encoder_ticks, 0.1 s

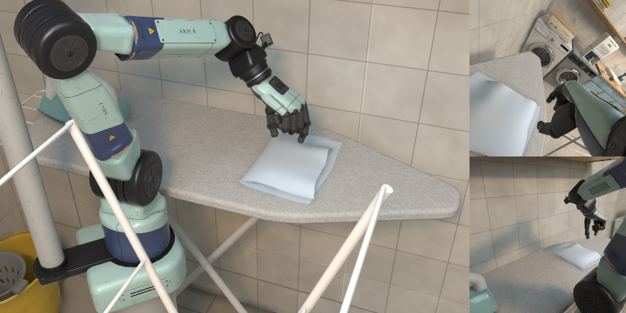R joints -48 -19 -34 124 -52 64 85, 364 -62 1020, 1 -3 -100, 63 -77 3, 28, tips 14 17 125, 15 77 126, 7 44 74, -10 40 66, -21 39 59. Camera -118 -987 1699, 29 76 -58, 92 -38 -3
1507,1827,1662,3462,1454,2775,3016,28,14,17,125,15,77,126,7,44,74,-10,40,66,-21,39,59

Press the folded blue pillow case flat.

1542,1917,1651,3464,1431,2759,3143,28,15,17,125,15,77,126,7,44,75,-10,40,67,-21,39,59
